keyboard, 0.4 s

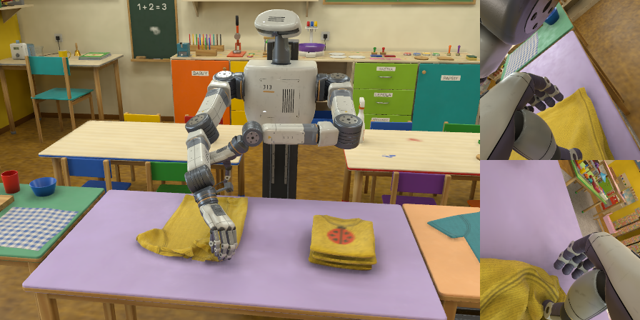R -59 728 1134, -9 96 -26, 67 -14 -73, 45, tips 15 15 124, 21 74 125, 4 74 125, -13 75 122, -27 77 109. L -98 660 1497, -17 99 1, 98 17 -6, 70, tips 15 -4 124, 22 -89 125, 4 -89 125, -13 -90 122, -28 -90 109. Camera 752, 0 37 93, 100 1 0

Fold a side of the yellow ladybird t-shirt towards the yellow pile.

R> a3 r28 w2 thumb 0 -1 -1 index 0 2 0 middle 0 1 0 ring 0 3 0 little 0 3 0
